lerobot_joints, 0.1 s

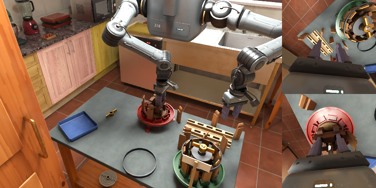R joints 81 -8 -124 110 -62 -20 -65, 221 33 969, 1 0 -100, 100 2 1, 48. L joints 45 84 -56 122 -83 -10 -8, 330 420 1101, 0 0 -100, 71 -71 0, 48. Torso joints 775. Base. Camera 1162 419 1731, -71 -40 -58, -49 87 0
{"right_j1.pos": 80.9, "right_j2.pos": -8.0, "right_j3.pos": -124.0, "right_j4.pos": 110.0, "right_j5.pos": -61.8, "right_j6.pos": -19.6, "right_j7.pos": -65.0, "right_grip.pos": 51, "left_j1.pos": 45.3, "left_j2.pos": 83.6, "left_j3.pos": -56.3, "left_j4.pos": 122.4, "left_j5.pos": -83.0, "left_j6.pos": -9.5, "left_j7.pos": -8.3, "left_grip.pos": 51, "t1.pos": 775.1, "forward.pos": 0.0, "left.pos": 0.0, "turn_left.pos": 0.0}

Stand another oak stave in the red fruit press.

{"right_j1.pos": 81.5, "right_j2.pos": -7.9, "right_j3.pos": -123.3, "right_j4.pos": 110.9, "right_j5.pos": -62.4, "right_j6.pos": -19.2, "right_j7.pos": -64.3, "right_grip.pos": 51, "left_j1.pos": 44.6, "left_j2.pos": 83.0, "left_j3.pos": -56.8, "left_j4.pos": 121.6, "left_j5.pos": -82.2, "left_j6.pos": -10.5, "left_j7.pos": -8.8, "left_grip.pos": 51, "t1.pos": 775.1, "forward.pos": 0.0, "left.pos": 0.0, "turn_left.pos": 0.0}
